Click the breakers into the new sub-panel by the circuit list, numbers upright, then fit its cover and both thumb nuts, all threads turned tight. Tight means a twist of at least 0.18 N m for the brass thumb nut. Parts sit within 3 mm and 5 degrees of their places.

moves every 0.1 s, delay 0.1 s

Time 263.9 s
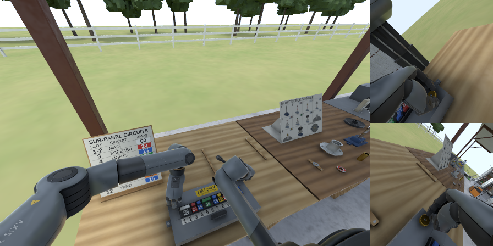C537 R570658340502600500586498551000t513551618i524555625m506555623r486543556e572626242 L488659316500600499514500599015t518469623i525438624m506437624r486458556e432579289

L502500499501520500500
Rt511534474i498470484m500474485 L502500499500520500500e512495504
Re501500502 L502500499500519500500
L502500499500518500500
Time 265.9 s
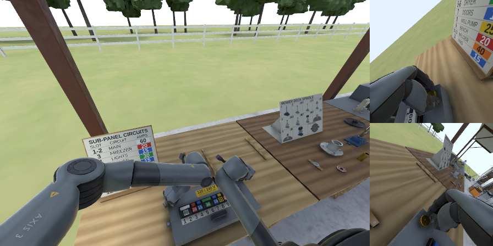C538 R569658340502600500586499551000t513551618i524554625m506555624r486543556e573625242 L488659316499600500581501559014t520468623i525439624m506437625r486458556e440575291

L502498497500494499500t500501500i500499500m500499500
L501498498500488499500t500501500i500499500
L501498498500472499500t500501500i500499500m500499500e495504498
L500499498500456499500t500502499i500500499m500499499
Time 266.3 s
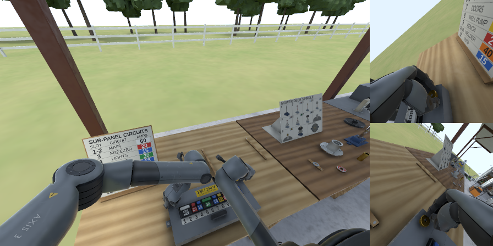C538 R569658340501600501586499551000t513551618i524554625m506555624r486543556e573625242 L488659316500600500571500570020t520471623i525434624m506434625r486458556e439575291

L498500500500448499500t499506500i500497500m500495500r500501502
L496501500500447499500t498507500i501494500m500495500r500501505e473508492
L495501500500447500500t497506500i501493500r500501505e468506491
L496500500500450500500t497502500i500497500r500501506e465506488
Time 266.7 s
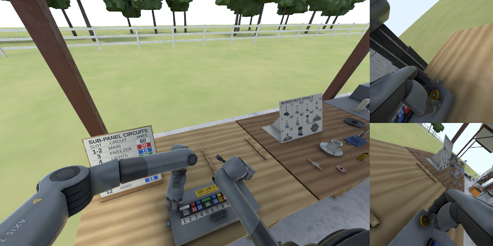C538 R569658341501600501586499551000t513551618i524554625m506555624r486543556e572626242 L488659315500600500503500600030t519477623i526429624m506430625r487459560e431579288

L497502500500469499500i500501500r500501505
Rt511534474 L498505501500489499500r500501504
L500506500m500499500
L500506499r500500501
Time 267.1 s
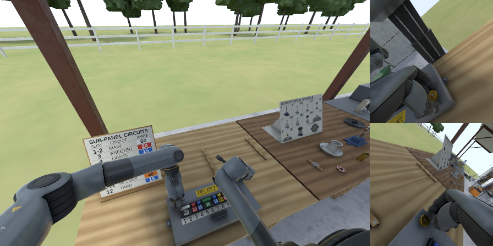C537 R569658341501600501586498551000t513552618i524554625m506555624r486543556e573625242 L488660316500600499466500594031t517478623i526429624m506432624r487460566e422581285

Lm500497500r500500501
Lm500496501
Lm500495501
hold
Lt500498500i500502500m500499501
L499502500501501500500t500496500i500504500m500502501
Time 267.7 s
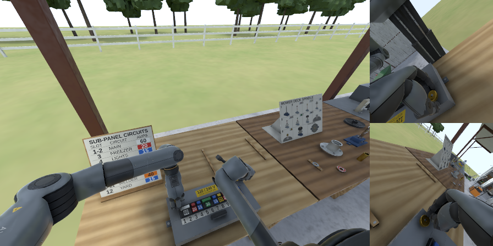C537 R569658341501600501586498551000t513552618i524554625m506555624r486543556e573625243 L488660316500600499466501594031t517478623i526429624m506432623r487460567e422581285

L499500500501502500500
L499500500t500496501i500504501m500503501
L498500500501502500500i500504500m500504500
L498500500501502500500t500502500i500505500m500505500
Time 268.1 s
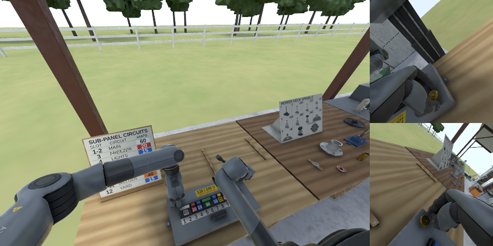C538 R569658341501600501586499551000t513552618i524554625m506555624r486543556e572625242 L488659315500600499467501594024t517474624i525434625m506435625r487460567e422581285

L498500500501503500500i499506500m500505500
L497500500500507500500i500501500m500505500
L496500500500511500500m500505500
L496501501500514500500m500505500
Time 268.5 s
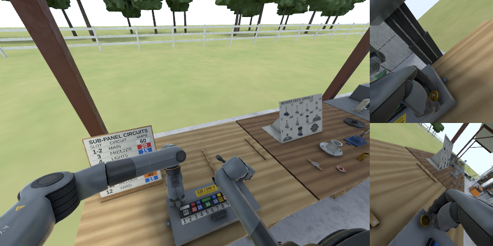C537 R569658341501600501586499551000t513552618i524554625m506555624r486543556e572625243 L488659315500600500477500597021t517476623i525436625m506441625r487460567e424581286

L496501501500516500500t501490498i499507498m500504498
L496500501500518500500t503471491i499517495m500512493r500500498
L495500502500518500500t506455478i498526489m500520487r500500497
L494500502500518500500t507450472i498530486m500523485e511494505
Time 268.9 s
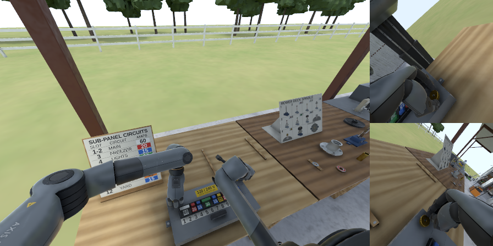C537 R569658341501600501586499551000t513552618i524554625m506555624r486543556e572625242 L488659315500600500502500600015t518472623i525437625m506444623r487460565e429580288

Ri498470484 L494500502500518500500t507452472i497531485m500522486r500500497
L494500502500518500500t506452471i497533484m500522486r500500497
L493500502501519500500m500521487
Rt511535473i498470483 L492500503501519500500t510454473i497534483m500517489r500500497
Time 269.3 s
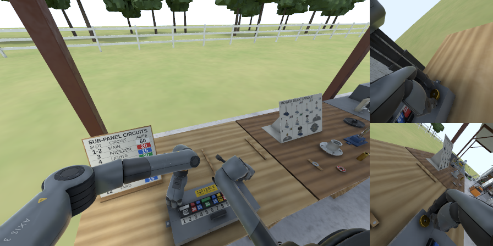C537 R569658341501600501586499551000t514551618i524554625m506555624r486543556e572625243 L489659315501600499530501596002t510464620i525436625m506454619r487460561e434579289

L491501504501518500500t515458476i497538482m500515491
L491503506501518500500t513463477i497535484r500499497
L491503507501518501500m500519489
Rm500473483 L491504507501518501500t512463475i497537482m500520487r500499498
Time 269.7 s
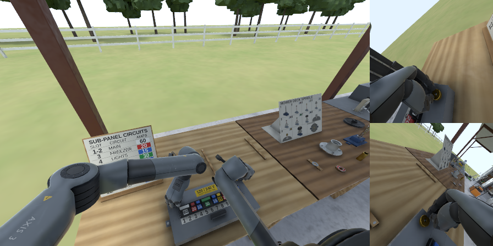C537 R569658341501600501586499551000t514552618i524554625m506555624r486543556e572626243 L489658315501600499551500586000t512457618i525436626m506452621r487459559e436578291

L491504507501517501500t512462475i497539481m500521486r500499499e506494503
L491504508501511501500r500499499
Lm500522485r500499499
Lt511461474i497540481m500523485r500499499
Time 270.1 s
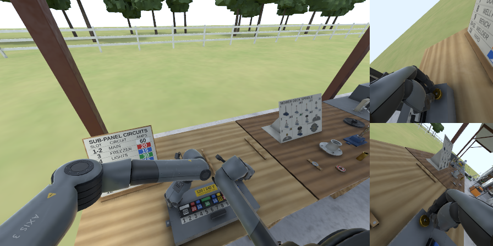C537 R569658342501600501586499551000t514552618i524554625m506555624r486543556e572626244 L489658315501600499567500574000t514456619i525436627m506452622r487458557e438575292

L490505509
R488503501t510534475m500473484 L491505508t508469483i497531488m500518489
R493501501t508522486i499481490m500483490r500499502 L494503505t503489495i499511497m500506496
R497499501t504493501i500503498m500503498r500499505 L497500503t500500499i500499499m500499499
R497497500t501471505i502520501m500517501r500497508 L498497502t499501499i500498499m500499499
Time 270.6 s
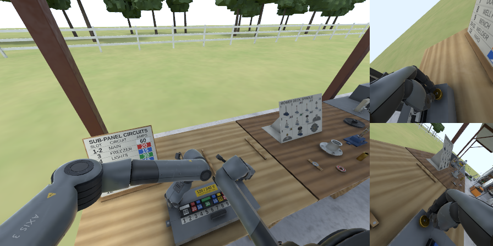C537 R569658341501600501586499551000t515551619i524554625m506555624r486543557e572625243 L490658314500600499567500574000t514457620i525436628m506451623r486457556e438575291

R497494500t501469505i502520500m500518501r500499507 L497495502t500502499i500498499m500499499
R498494500t502468506r500499505 L499493501i500498500m500499500
R499495499t502476502r500499503 L500494500t501505501i500496500m500492501r500501502
R500496499500497500500t501491500r500499502 L501496500500497500500t501513503i501495499m500485501r500502506
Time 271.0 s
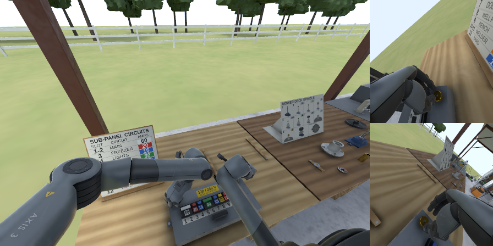C538 R570655340500600500585500552038t517519624i526574625m506573624r487541566e574625242 L491655314500600500567500574004t514460619i525432627m506447623r486457557e439574291

R501499500500495500500t500499500 L500498500500495500500t501520504i501492498m500480501r500503507
R500500500500493500500t499504500 L500500500500493500500t502515503i501494499m500484501r500502506
R499500500500493500500 L500501500500492500500i500497499r500500505
R498500500500492500500 L499500500500492500500
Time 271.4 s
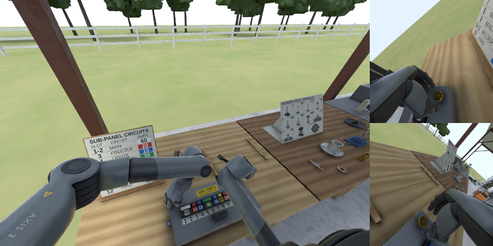C538 R570655340500600500580500560039t517519623i526574625m506574624r487540567e576624241 L490655314500600500560500580036t516479623i526425625m506427624r487460564e438575291

R498500500500492500500t500501500 L499500500500493500500t500502500
R499500500500492500500 L499500500500493500500t500501500
R499500501500493500500 L499500500500492500500
R499500501500493500500e510496497 L499500501500492499500
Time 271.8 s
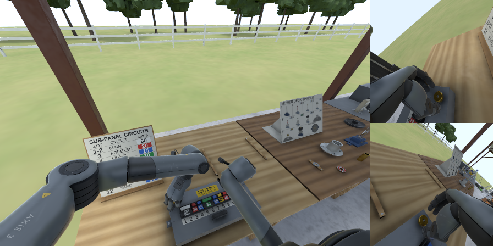C538 R570655340500600500574500568038t517519623i526574625m506574624r487540567e579623239 L490655314500600500552500586037t516480623i526426625m506426624r487459566e438575290

R499500500500492500500 L499500501500493499500
R499500500500492500500 L499500500500493500500
R499500500500493500500 L499500500500492500500
R499500500500493500500 L499500500500492500500
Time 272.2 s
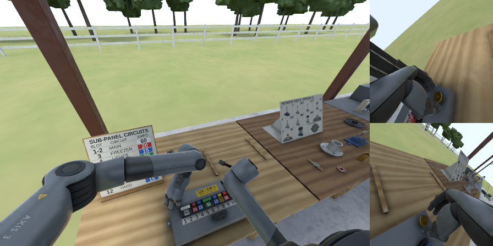C538 R569655341500600500565500576038t517519623i526574625m506574624r487540567e583621238 L490655315500600500540500592038t516480623i526426625m506426624r487459566e435576290

R499500500500493500500 L499500500500493500500
R499500500500492500500 L500500500500493500500
R499500500500492501500 L500500500500493500500
R499499500500493501500 L499500500500493500500
